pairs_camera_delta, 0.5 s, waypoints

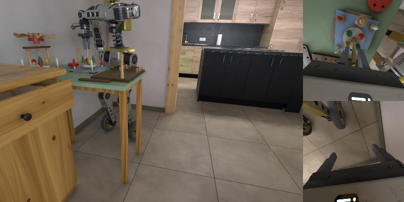R -525 -157 1928, 4 92 40, -91 -13 39, 110. L -472 -391 1203, -3 93 36, 22 -34 91, 26. Base. Camera 1032, 4 -93 -36

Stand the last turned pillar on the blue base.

R: position x=+0 y=+0 z=+0 | L: position x=+20 y=-48 z=-37 rotation rx=+0.0 ry=+0.0 rz=+0.1
